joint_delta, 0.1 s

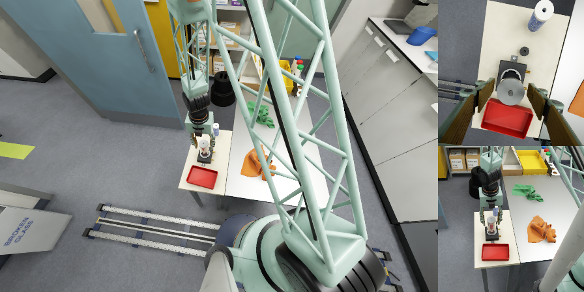R joints -40 42 129 1 9 -143, 482 378 140, 0 0 -100, 5 -100 0, 80. Torso joints 256. Camera 48 220 870, 52 8 -85, 15 -99 0

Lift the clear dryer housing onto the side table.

R500500500500500500460
